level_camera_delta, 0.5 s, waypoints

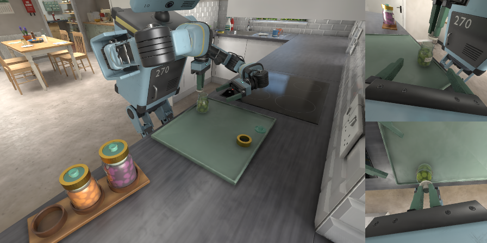R 77 334 773, -1 100 1, -49 0 -87, 14. L 196 392 797, -93 27 -23, -25 0 97, 110. Base. Camera 1381, -1 57 82, 100 2 0

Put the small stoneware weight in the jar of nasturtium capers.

R500502507501497500495 L500501499 B500500500
